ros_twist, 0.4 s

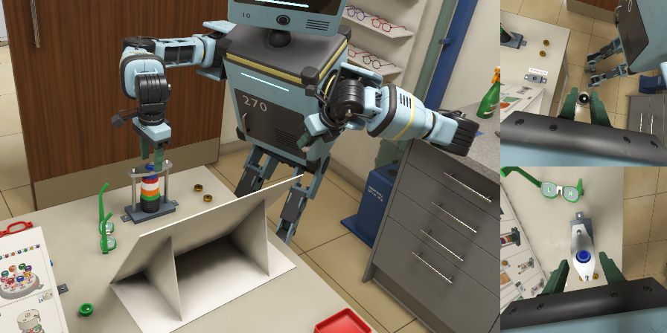R 581 -72 169, -1 0 -100, -29 -96 0, 56. L 316 237 242, -20 -49 -85, -93 36 1, 23. Base. Camera 1400 677 888, -74 -41 -54, -55 83 12

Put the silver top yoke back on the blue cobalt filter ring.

right_twist: {linear: {x: -0.130, y: 0.082, z: 0.064}, angular: {x: 0.00, y: 0.00, z: 0.72}}
right_gripper: {position: 0.040}
left_twist: {linear: {x: 0.000, y: 0.000, z: 0.000}, angular: {x: 0.00, y: 0.00, z: 0.00}}
left_gripper: {position: 0.014}
cmd_vel: {linear: {x: 0.000, y: 0.000}, angular: {z: 0.000}}
